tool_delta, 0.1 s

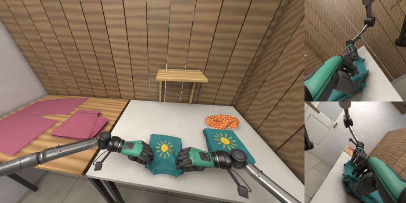R 125 500 225, -58 81 8, -80 -58 13, 19, tips 15 31 124, 21 65 126, 4 64 126, -13 62 122, -28 66 109. L -34 501 251, 54 84 -8, -83 55 12, 17, tips 15 -31 124, 21 -61 125, 3 -64 125, -13 -64 122, -28 -65 110. Base. Camera 1343, -1 54 84, 100 1 0

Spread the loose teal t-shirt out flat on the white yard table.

R501500496502500500507t500496500i500502499m500503499r500505500l501502500 L500500497498500500509t500504501i500494501m501498500r501497500l501496499 B500500500
